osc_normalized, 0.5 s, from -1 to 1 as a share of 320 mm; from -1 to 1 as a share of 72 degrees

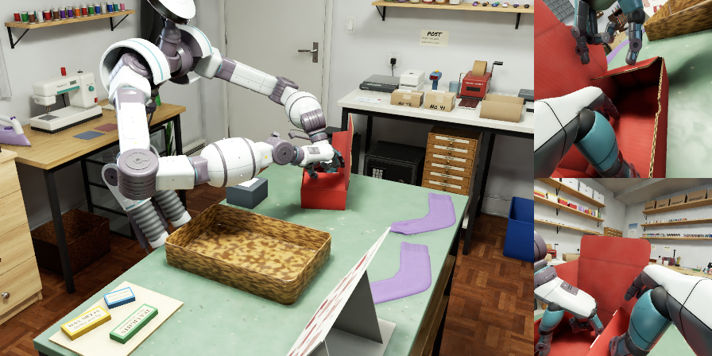R 734 -101 138, 17 59 -79, 87 29 40, 51, tips 20 11 153, 21 110 155, 8 54 93. L 701 11 21, 0 -1 -100, -77 64 0, 70, tips 20 4 153, 20 -118 154, 9 -54 91. Base. Camera 1056 -1731 843, -29 87 -41, 95 32 0

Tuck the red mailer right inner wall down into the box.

[-0.006, -0.070, -0.067, 0.135, 0.214, -0.332, 0.05, 0.002, -0.011, 0.000, 0.000, 0.000, 0.000, 0.000, 0.000, 0.000, 0.000, 0.000, 0.000, 0.000, 0.000, 0.000, -0.12, 0.000, 0.000, 0.000, 0.000, 0.000, 0.000, 0.000, 0.000, 0.000, 0.000, 0.000, 0.000]
